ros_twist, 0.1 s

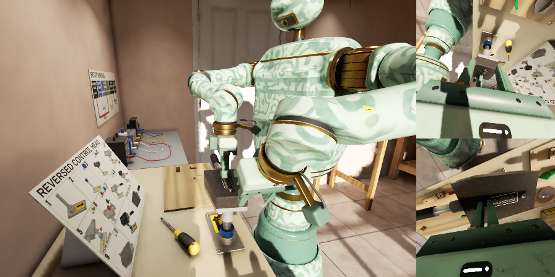R 382 109 191, 1 1 -100, 30 95 1, 8. L 410 297 223, -10 -56 -82, 98 -17 0, 46. Base. Camera 635 599 455, -37 -89 -28, -92 38 -1

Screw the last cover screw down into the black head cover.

right_twist: {linear: {x: 0.000, y: 0.001, z: 0.000}, angular: {x: -0.04, y: -0.03, z: -0.44}}
right_gripper: {position: 0.000}
left_twist: {linear: {x: 0.000, y: 0.000, z: 0.000}, angular: {x: 0.00, y: 0.00, z: 0.00}}
left_gripper: {position: 0.046}
cmd_vel: {linear: {x: 0.000, y: 0.000}, angular: {z: 0.00}}
